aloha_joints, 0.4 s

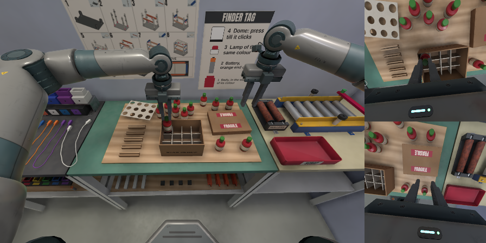R joints 93 49 -82 103 -86 99 -126, 600 -289 211, 0 0 -100, 0 -100 0, 38. L joints 93 25 -93 104 92 -88 79, 576 71 151, 0 0 -100, 1 -100 0, 19. Torso joints 686. Base. Head 0 48. Camera 135 -1 609, 67 0 -74, 0 -100 0
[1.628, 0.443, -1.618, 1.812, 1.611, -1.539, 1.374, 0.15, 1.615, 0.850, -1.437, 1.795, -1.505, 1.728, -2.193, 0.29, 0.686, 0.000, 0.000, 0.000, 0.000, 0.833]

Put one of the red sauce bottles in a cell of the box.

[1.574, 0.440, -1.669, 1.811, 1.544, -1.477, 1.380, 0.10, 1.615, 0.851, -1.437, 1.796, -1.505, 1.727, -2.192, 0.29, 0.686, 0.000, 0.000, 0.000, 0.000, 0.833]
